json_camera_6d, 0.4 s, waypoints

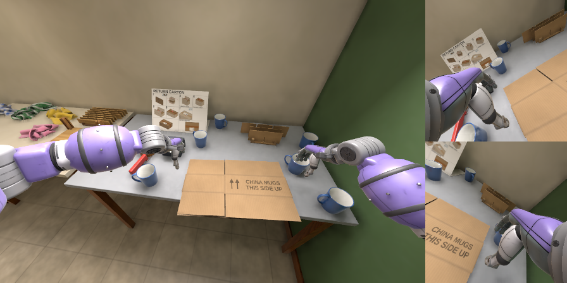R 374 102 587, -8 75 66, 10 -65 75, 65, tips 15 8 124, 21 87 125, 4 88 125, -12 89 122. L -145 73 621, 8 75 65, -6 66 -75, 76, tips 15 -1 124, 21 -93 125, 4 -92 125, -12 -93 122. Base. Head 7 41. Camera 1435, 0 -75 -66
{"right": {"position": [0.374, 0.102, 0.587], "rotation": [-0.992, -0.122, 0.022, 0.096, -0.649, 0.755], "gripper": 0.065, "thumb": [0.015, 0.008, 0.124], "index": [0.021, 0.087, 0.125], "middle": [0.004, 0.088, 0.125], "ring": [-0.012, 0.089, 0.122]}, "left": {"position": [-0.145, 0.073, 0.621], "rotation": [0.995, -0.017, -0.099, -0.063, 0.658, -0.750], "gripper": 0.076, "thumb": [0.015, -0.001, 0.124], "index": [0.021, -0.093, 0.125], "middle": [0.004, -0.092, 0.125], "ring": [-0.012, -0.093, 0.122]}, "base": [0.000, 0.000, 0.000], "head": [0.131, 0.720]}

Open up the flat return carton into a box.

{"right": {"position": [0.408, 0.153, 0.654], "rotation": [-0.993, -0.116, -0.020, 0.061, -0.657, 0.752], "gripper": 0.050, "thumb": [0.015, 0.015, 0.124], "index": [0.021, 0.079, 0.125], "middle": [0.004, 0.079, 0.125], "ring": [-0.012, 0.081, 0.122]}, "left": {"position": [-0.173, 0.135, 0.675], "rotation": [0.994, -0.085, -0.065, 0.007, 0.658, -0.753], "gripper": 0.077, "thumb": [0.015, -0.001, 0.124], "index": [0.021, -0.093, 0.125], "middle": [0.004, -0.092, 0.125], "ring": [-0.012, -0.093, 0.122]}, "base": [0.000, 0.000, 0.000], "head": [0.131, 0.720]}
